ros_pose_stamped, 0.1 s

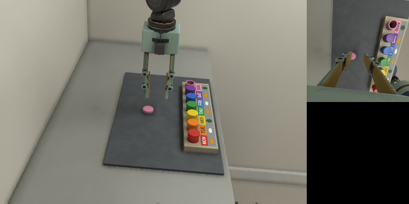R 730 -45 91, -1 -1 -100, -84 -55 1, 53. Base. Camera 103 904 766, 47 -70 -54, -80 -59 7
pose: {position: {x: 0.7304, y: -0.0449, z: 0.0909}, orientation: {x: 0.880, y: -0.475, z: 0.001, w: 0.007}}
gripper: {position: 0.0530}
base: {forward: 0.0000, left: 0.0000, turn_left: 0.000}

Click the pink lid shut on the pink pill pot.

pose: {position: {x: 0.7400, y: -0.0178, z: 0.0711}, orientation: {x: 0.880, y: -0.475, z: 0.001, w: -0.001}}
